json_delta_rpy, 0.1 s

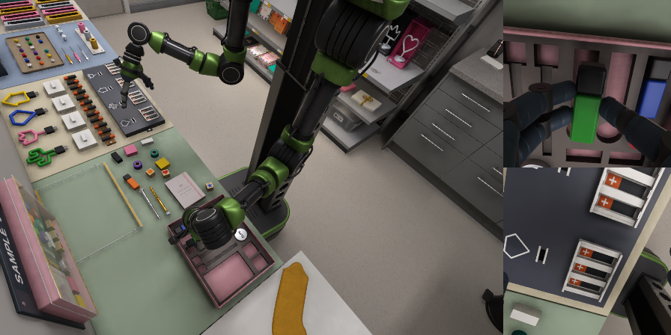R 422 -360 958, 0 0 -100, -87 -50 0, 126, tips 0 -75 146, 12 74 147, -12 74 147. L 478 280 914, 0 0 -100, 9 -100 0, 17, tips 0 17 145, 12 -17 147, -12 -18 146. Base. Camera 612 554 1730, -43 -41 -80, -83 54 16

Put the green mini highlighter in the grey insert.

{"left": {"position": {"x": 0.2, "y": 0.4, "z": -0.4}, "grip": 0.02}}
